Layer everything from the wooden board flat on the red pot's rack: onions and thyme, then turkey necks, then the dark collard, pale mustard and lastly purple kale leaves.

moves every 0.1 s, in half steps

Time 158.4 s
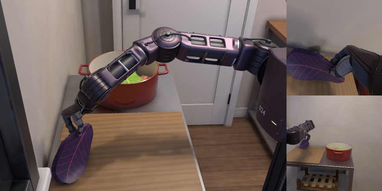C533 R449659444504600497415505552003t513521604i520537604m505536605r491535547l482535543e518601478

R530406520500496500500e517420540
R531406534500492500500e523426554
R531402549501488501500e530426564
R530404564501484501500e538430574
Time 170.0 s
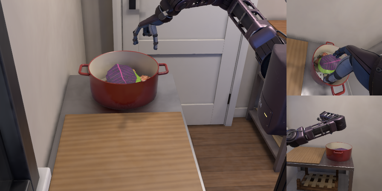C533 R504620522493599488415500552070t513498605i520580605m505580605r492534555l482532550e583585554

done
